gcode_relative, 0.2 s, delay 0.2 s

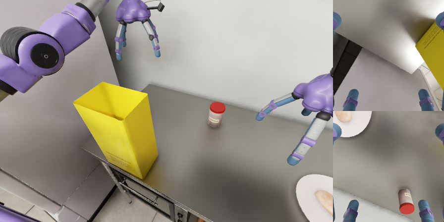R 487 -554 303, 0 0 -100, 41 91 0, 195, tips 0 -110 179, 109 0 179, 0 109 179, -109 0 179. L 736 43 424, 0 0 -100, -41 -91 0, 195, tips 0 110 179, 110 0 179, 0 -110 179, -110 0 179. Camera 110 -279 668, 70 24 -67, 28 -96 -6

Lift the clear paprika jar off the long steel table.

T1 G91 G1 X7.0 Y-1.1 Z-4.0 A0.2 B-1.4 C2.0 S175.7
T1 M100 (thumb) 0.0 11.0 0.0
T1 M100 (index) -11.0 0.0 0.0
T1 M100 (middle) 0.0 -11.0 0.0
T1 M100 (ring) 11.0 0.0 0.0
T2 G91 G1 X0.9 Y-0.6 Z0.0 A0.4 B-0.3 C-3.5 S176.3
T2 M100 (thumb) 0.0 -11.0 0.0
T2 M100 (index) -11.0 0.0 0.0
T2 M100 (middle) 0.0 11.0 0.0
T2 M100 (ring) 11.0 0.0 0.0
